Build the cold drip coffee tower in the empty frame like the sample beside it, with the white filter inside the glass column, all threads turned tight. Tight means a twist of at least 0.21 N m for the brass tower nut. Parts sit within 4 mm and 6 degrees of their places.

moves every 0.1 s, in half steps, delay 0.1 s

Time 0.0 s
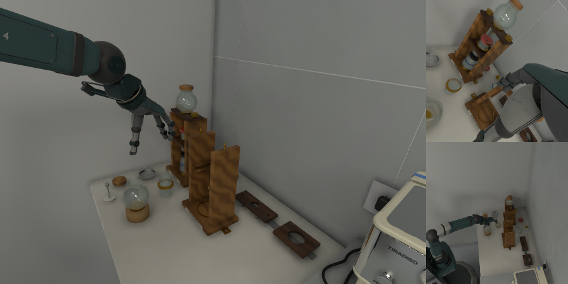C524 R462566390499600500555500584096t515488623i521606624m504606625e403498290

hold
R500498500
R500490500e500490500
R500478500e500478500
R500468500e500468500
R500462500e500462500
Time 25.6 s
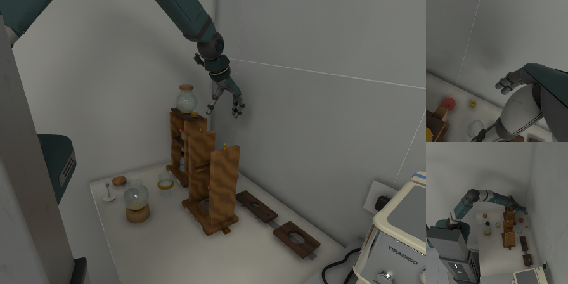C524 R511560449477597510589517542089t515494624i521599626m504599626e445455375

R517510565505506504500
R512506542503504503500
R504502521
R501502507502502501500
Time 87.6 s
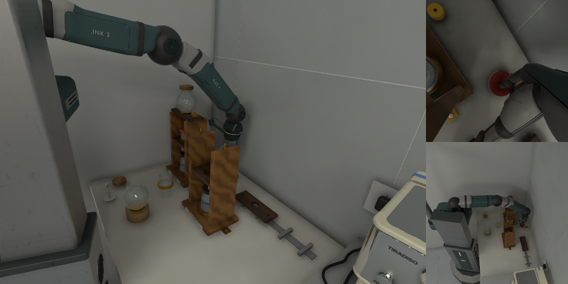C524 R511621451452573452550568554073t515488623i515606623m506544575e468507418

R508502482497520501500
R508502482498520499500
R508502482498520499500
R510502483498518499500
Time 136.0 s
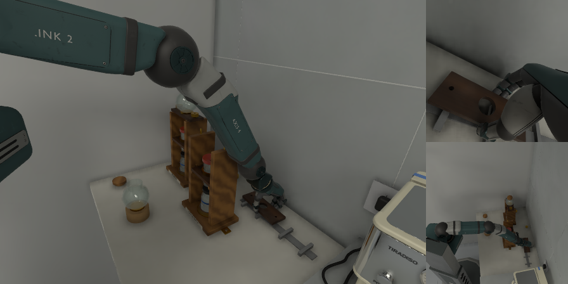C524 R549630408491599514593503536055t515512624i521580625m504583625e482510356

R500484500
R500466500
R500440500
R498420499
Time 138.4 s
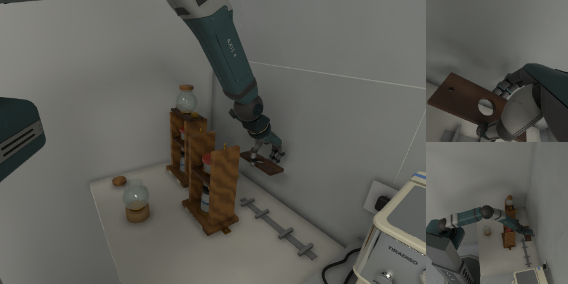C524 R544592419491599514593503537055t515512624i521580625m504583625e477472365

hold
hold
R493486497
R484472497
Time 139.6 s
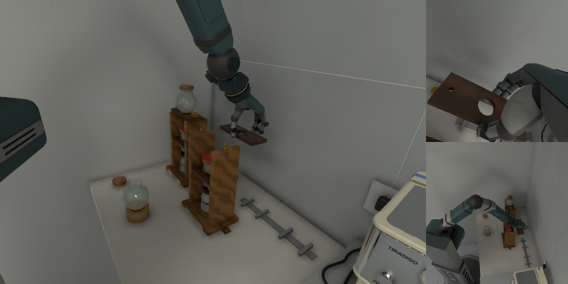C524 R522562410490598515592503539055t515512624i521580625m504583625e459439356

R413478464502496501500
R422500468
R440512478
R458514486499498502500
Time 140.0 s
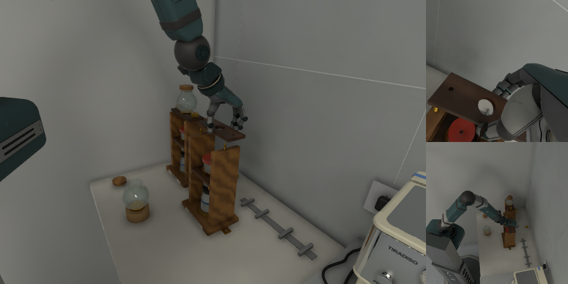C524 R506560404490598516591502541055t515512624i521580625m504583625e452432352

R479508493
hold
hold
hold
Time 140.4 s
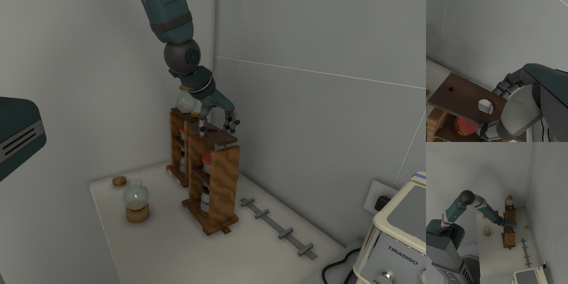C524 R504561403490598516591503541055t515512624i521580625m504583625e451432352

R499502502
R501506503
R501510503
R501512503
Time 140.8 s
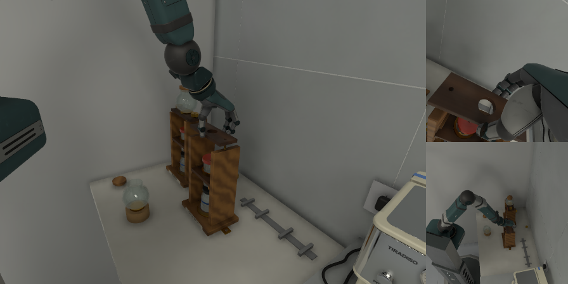C524 R504562403490598516591503541055t515512624i521580625m504583625e452432353

R500510500
R498504499
hold
hold
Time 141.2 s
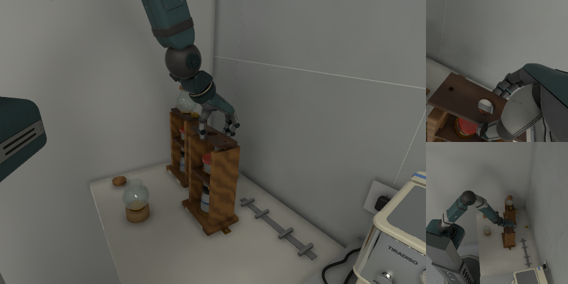C524 R504563403489598516591503541055t515512624i521580625m504583625e453433354

R500508500
R500514500
R500516500
R500514500
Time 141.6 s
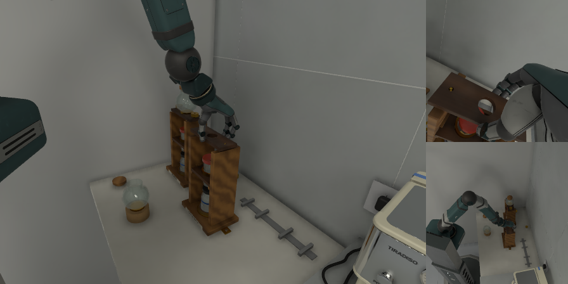C524 R504565403489598516591503541055t515512624i521580625m504583625e454435355

R500510500
hold
hold
hold
Rt500507500i500496500m500498500
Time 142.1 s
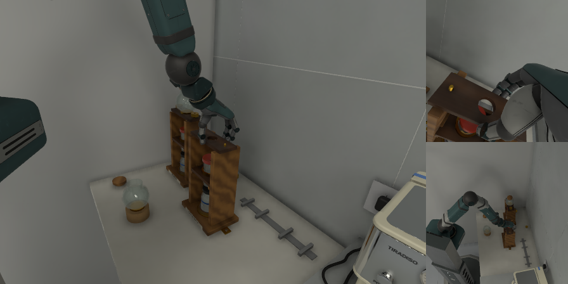C524 R504567403489598516591503541056t515511625i521580626m504583625e455436355

R500498500t500499500i500499500m500499500
Rt500498500i500502500m500502500
R498496499t500496500i500504500m500504500
Rt500492500i500511500m500510500
R499494502m500507500
R499486502t500495500i500506500m500503500
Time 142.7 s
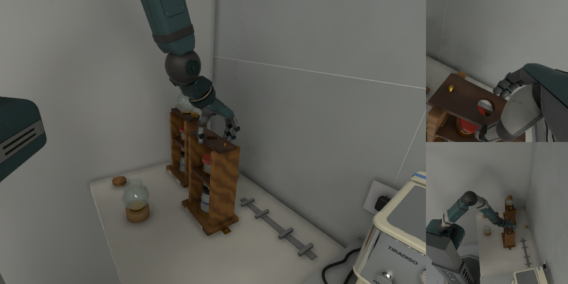C524 R504566403489598516591503541072t515504625i521589626m504591625e454435355

R499476502t500499500
R494470499501498498500
R487468501499496497500
R469474501497490497500
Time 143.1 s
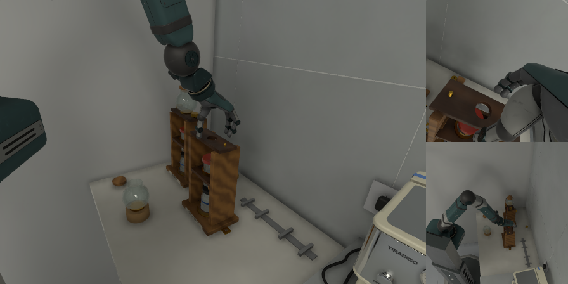C524 R502560403490598516590502543073t515503625i521591626m504591625e451431352

R448480503495484496500
R429488503494476495500
R415494504492470492500
R410502506492468492500
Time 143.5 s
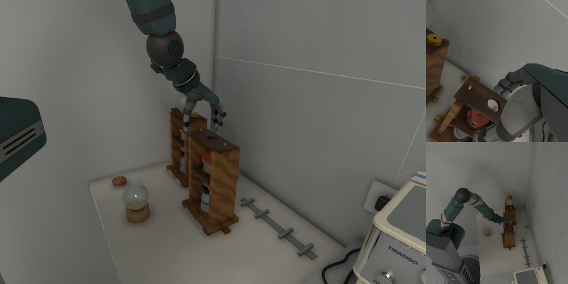C524 R489557403493599510583500556073t515503625i521591626m504591625e443427351

R409510508492466492500
R413520509492466492500
R417526509492468492500
R424528508494470495500
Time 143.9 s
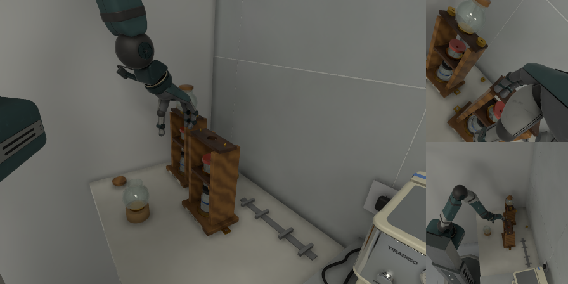C524 R474560404497600504569499573073t515503625i521591626m504591625e439426353

R435524508495474496500
R453520507497480497500
R469514506496488498500
R483506503498494499500
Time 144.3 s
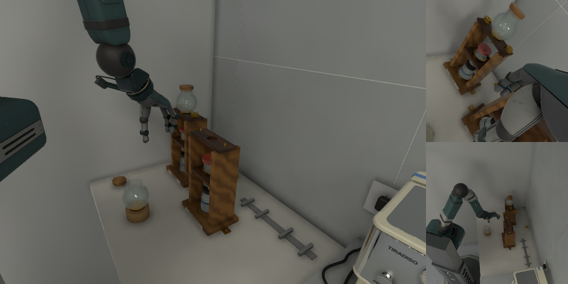C524 R462565405500600500555500583073t515503625i521591626m504591625e436428359

R493502501
hold
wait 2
Rt500498500i499502500m500494499
Rt500494500i497507500m500474490
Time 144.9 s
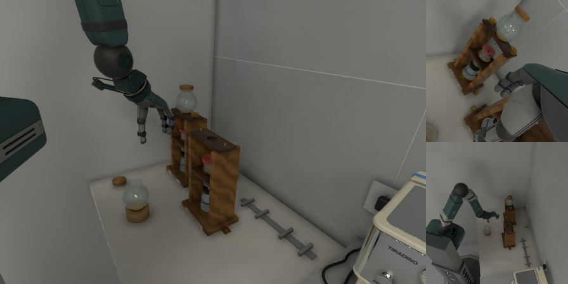C524 R461565405500600500554500584073t515503625i521591626m504591625e436428359

Rt501489499i496512499m501460472
Rt500488499i495512498m502462457
Rt500491499m502478464
Rt500495499m501492480
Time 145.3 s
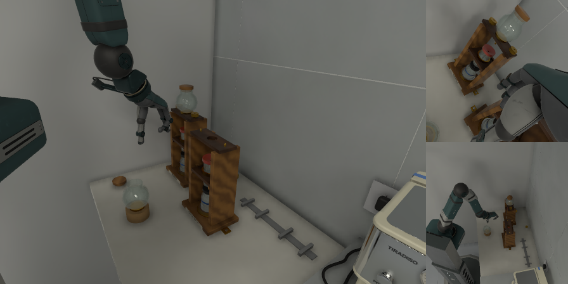C524 R461565405500600500554500584070t515491624i516604624m505547591e436428359

Rm501498493
Rm500499494
R500498500
R500490500e500490500
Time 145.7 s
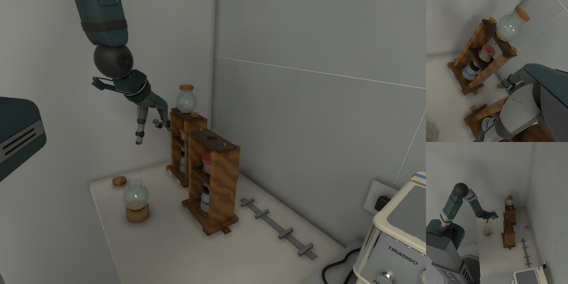C524 R461565405500600500554500584072t515488623i515606624m506543576e436428359

R500476500m500500499e500476500
R500462500e500462500
R500450500e496452494
R500446500e495448491
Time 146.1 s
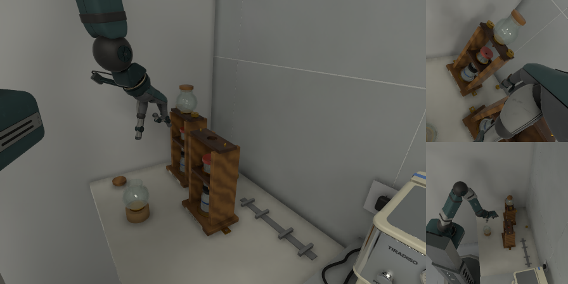C524 R461559405500600500554500584072t515488623i515606624m506543574e436421358

R500450500e496452494
R500458500e500458500
R500460500e501460503
R500458500e500458500
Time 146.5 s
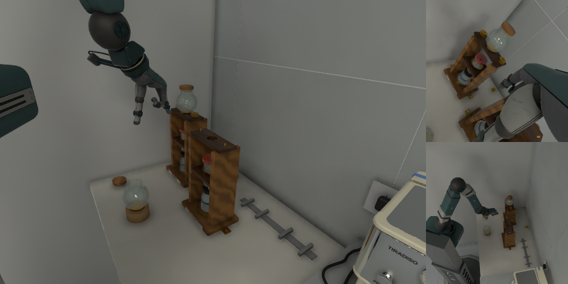C524 R461549405500600500554500584072t515488623i515606624m506543574e435411357

R500458500e500458500
R500468500e505464509
R500484500e508478512
hold
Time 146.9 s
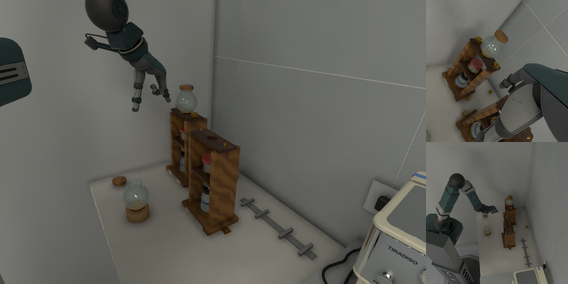C524 R461542405500600500554500584072t515488623i515606624m506543574e436404359

hold
hold
hold
hold
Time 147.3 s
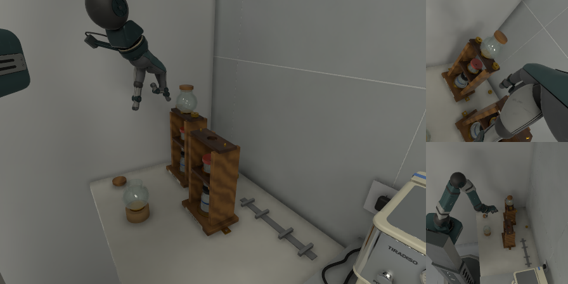C524 R461542405500600500554500584072t515488623i515606624m506543574e436404359

B507500504
B521500511
R498500504 B537501521
B549501528
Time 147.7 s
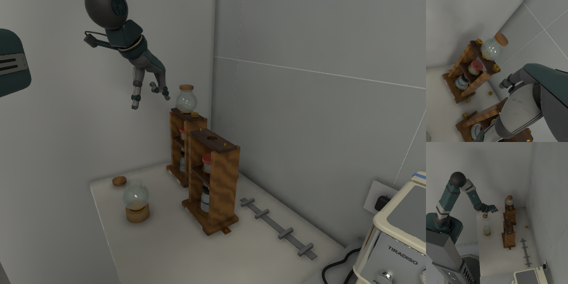C524 R459541410500600501553499585072t515488623i515606624m506543574e433404367

R499502508 B555501530
R499500502500500500500 B552501527
B542501524
R500498496 B527501516
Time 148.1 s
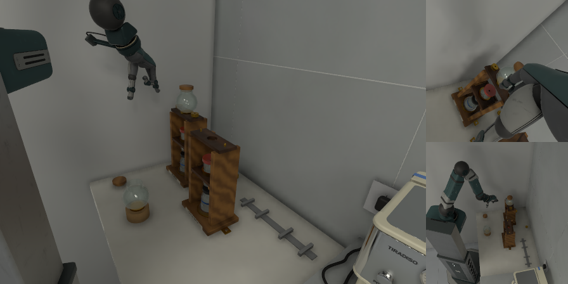C524 R447542434500600500546500589072t515488623i515606624m506543574e427404385

B511500505
B502500494
B500500484
B502500474
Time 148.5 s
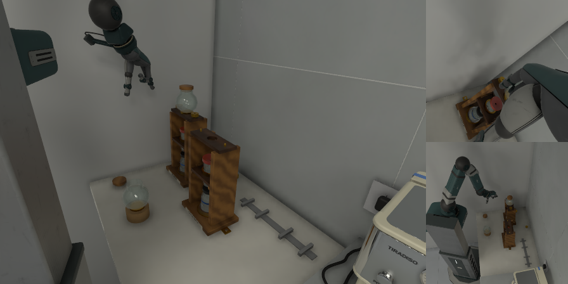C524 R444542440500600500545500589072t515488623i515606624m506543574e424404392

R500502504 B504500464
B505500456
B506500448
B506500441
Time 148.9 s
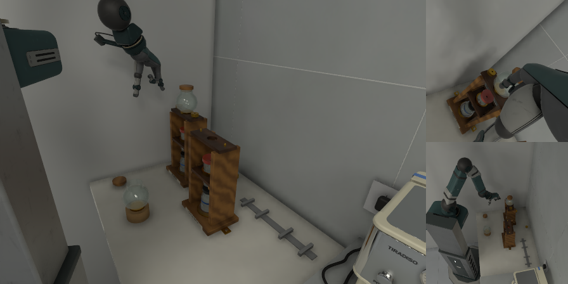C524 R455542438500600500554500584072t515488623i515606624m506543574e431404391

B507500434
R502500501 B507500428
B508500423
B509500419
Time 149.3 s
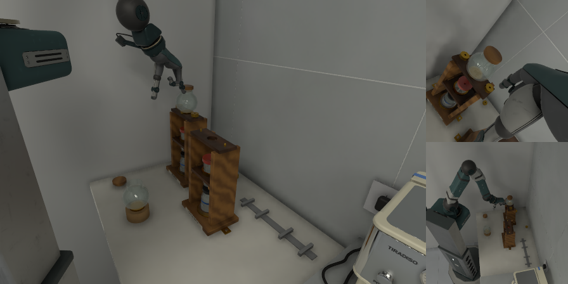C524 R471542431500600500567500574072t515488623i515606624m506543574e438404389

B509499416
R500500500 B509499414
B509499414
B509499415
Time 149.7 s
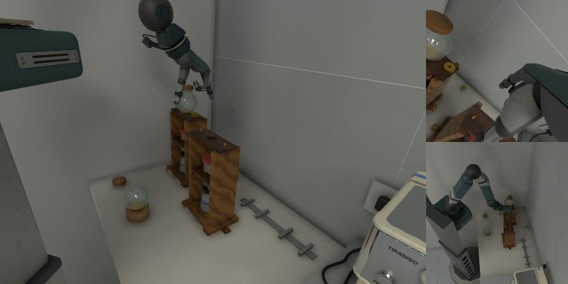C524 R494542414500600500585500553072t515488623i515606624m506543574e453404382

B509499417
B508499420
B508499424
B507500430
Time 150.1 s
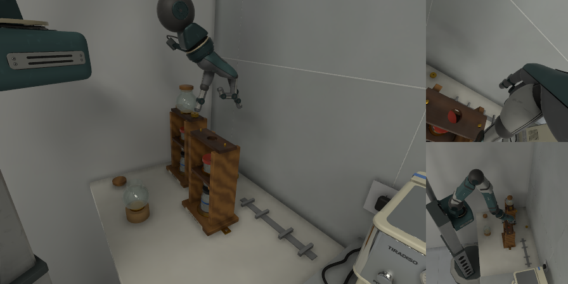C524 R509542394500600500595500532072t515488623i515606624m506543574e462404373

B507500436
B506500443
B506500450
R500500500 B504500459
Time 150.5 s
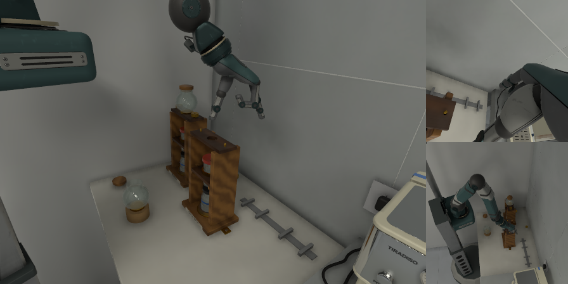C524 R518542378500600500599500514072t515488623i515606624m506543574e467404366

B503500468
B502500478
R497498501 B502500488
hold
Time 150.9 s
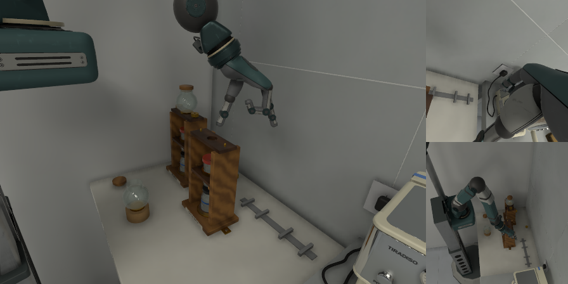C524 R521542369500600500600500506072t515488623i515606624m506543574e469404362

hold
R500500500
hold
hold
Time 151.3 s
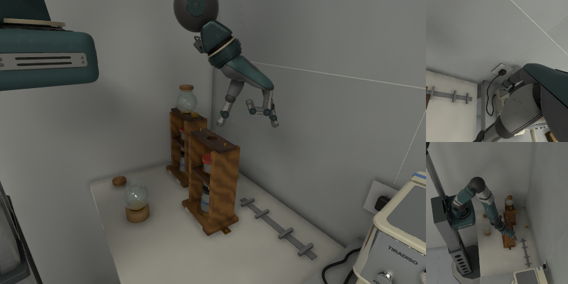C524 R521542369500600500600500505072t515488623i515606624m506543574e469404363

R501506512498496499500t500510502i500490502
R503512523497490501500t500512502i500489502
R505520542496482500500t500512501i500488501
R508528561494474499500t500511500i500489500
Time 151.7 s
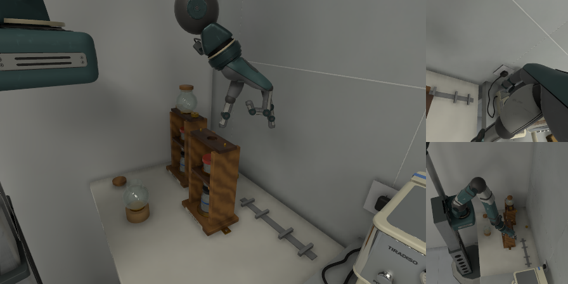C524 R521543371500600499600500509060t515495625i515597626m506543574e470405364

R510538577492468499500t500509500i500490500
R510542585492466499500t500510500i500490500
R509544592492464499500t500501500i500499500
R509546594492464499500t500505500i500495500m500500498
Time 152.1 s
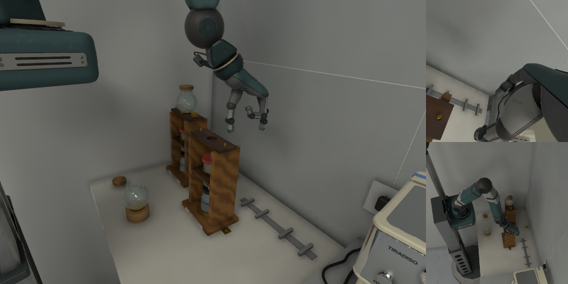C524 R523551387502600493595501533040t515508625i515583626m506543574e478413375

R508550595492464499500t500502500i500498500m500501500
R509554598491464496500t500502500m500500501
R508560595491464496500t500502500m500500501
R505566592491466496500i500497500
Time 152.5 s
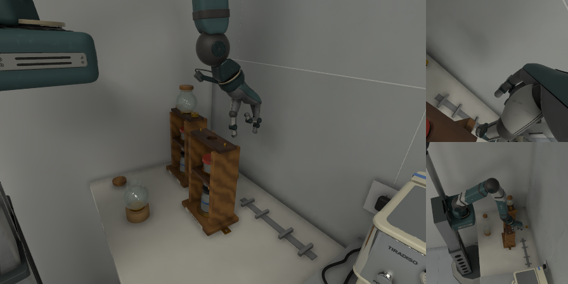C524 R525562406506599487583502556037t515510625i515581626m506544574e484424388

R502572589491468496500t500506499i500491499m500500497
R501576586492468494500t500500499i500498500m500500499
R501580581492470494500t500500499i500503500m500500501
R502582580492470494500m500500502
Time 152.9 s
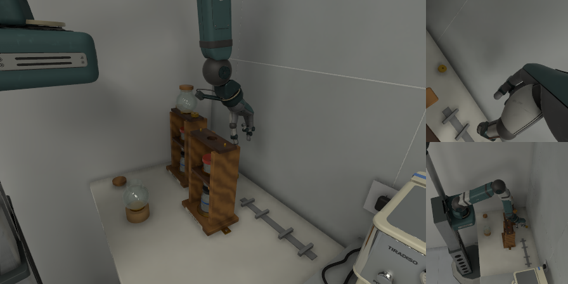C524 R527575421511598483570505572030t515514624i515576625m506544573e487435398

R502582580492470494500m500500501
R500582579492472494500t500500501
R501582577494474493500
R502584573494474493500
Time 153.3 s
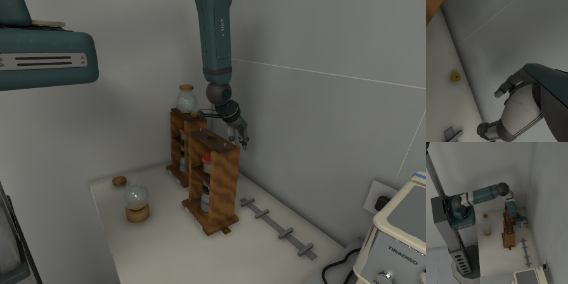C524 R528594439520596479551508586035t515512624i515581626m506544574e487458411

R501586571492474492500
R500586568492474492500
R500580564495476491500
R500570555497480492500
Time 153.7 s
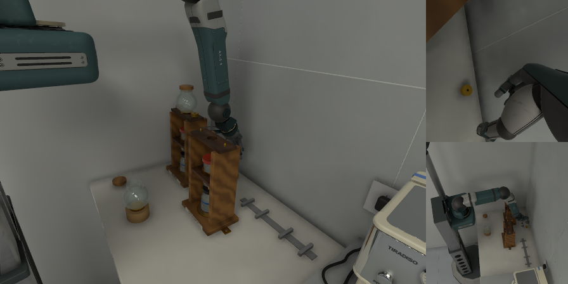C524 R529612453529593479535511593035t515513625i515581626m506544574e484478417

R498554539498486495500
R499536526499490497500
R498518514
R499504506501498498500
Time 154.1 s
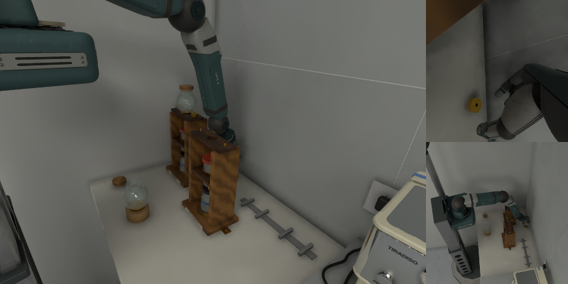C524 R529622461534592479526512596035t515513625i515581626m506544574e482489418

hold
hold
hold
hold
R500516500t500505500i500495500
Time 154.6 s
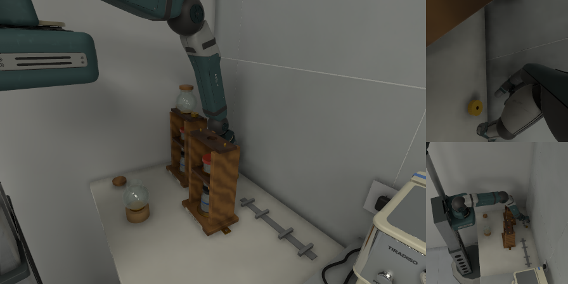C524 R529623461534592480526511596035t515513625i515581626m506544574e482489419

R499534497
R499542497i500495500
R498540499t500504500i500494500
R498528499t500505500i500494500
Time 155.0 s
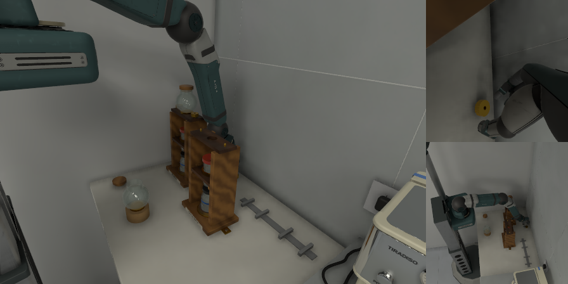C524 R529629461534592480526511596028t515517625i515576626m506543574e481497417

R500516500i500494500
R502506501t500505500i500494500
Rt500505500i500494500
Rt500506500i500494500
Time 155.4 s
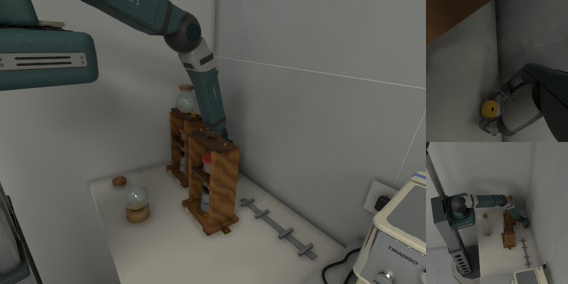C524 R529632461535592480526511596021t515521625i515570626m506543574e480499417

Rt500506500i501493500
Rt500506500i501493500
Rt500503499i501496499
Rt500506498i501493498m500500499
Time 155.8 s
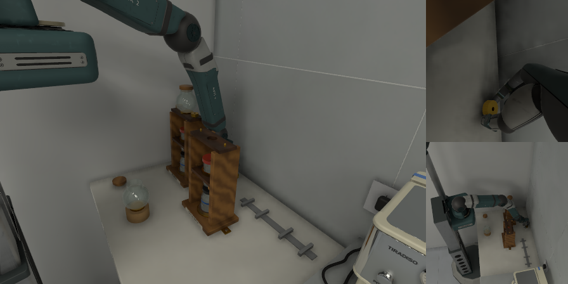C524 R529632461535592480526511596013t515526625i515566627m506543574e480499417

Rt501510497i502489497m500500497
Rt501512497i502488497
Rt501512497m500500497
R499500497m500500497
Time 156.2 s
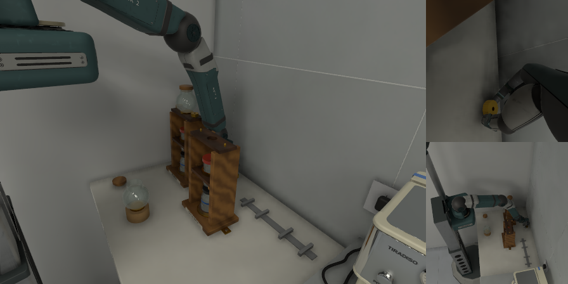C524 R529632461535592480526511596012t515527624i515565626m506544572e480499417

R499490497m500500497
R499474497t501510498i501489497m500500497
R499452493t501506499i501493498m500500497
R499436487499502502500t501505499i500494498m500500497
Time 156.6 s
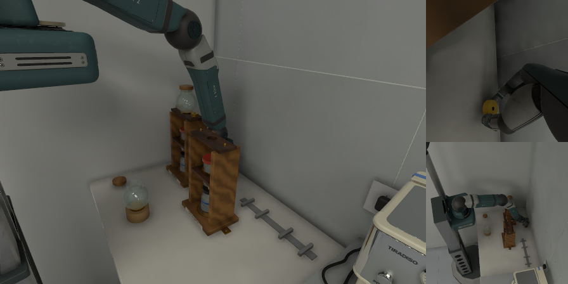C524 R529628461534592480526511596012t515527624i515565626m506544568e481493418

R496424474499504502500t501506498i501493498
R494416460497504503500
R489408451497504501500t501508498
R485406445499506502500t501509498i501491498m500501499
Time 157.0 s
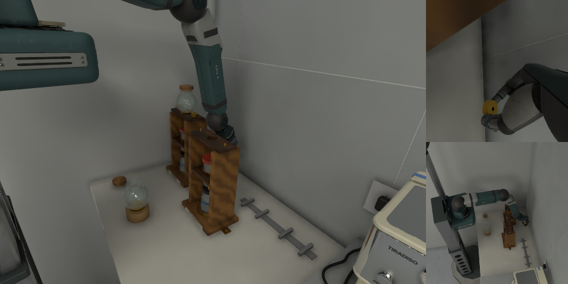C524 R527615456533592479528512595013t516527624i515565625m506544566e484479418

R481408439499508502500t501510498i501490498m500501498
R482410437499508502500t501511498i501489497
R483412435500508500500t501512498i502488497m500500498
R483416429500508500500
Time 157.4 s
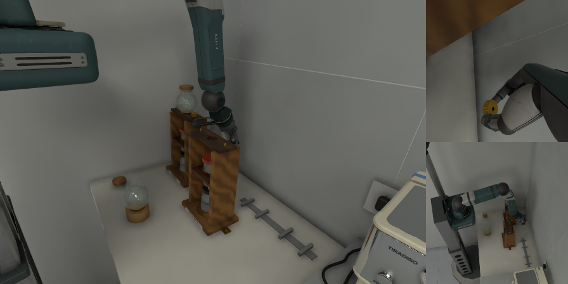C524 R523593443532592477533512594013t516527624i515565626m506545564e484452412

R485418425500510500500t501512497
R488420424500512500500
R488422423500512500500
R489424421498512499500
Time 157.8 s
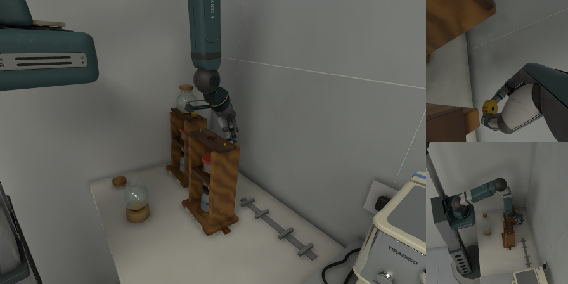C524 R519576428531592475540511591012t516528625i516565626m507544563e483434403

R488426418498514499500
R487432416500516500500
R483446416501516498500
R479462419501516498500
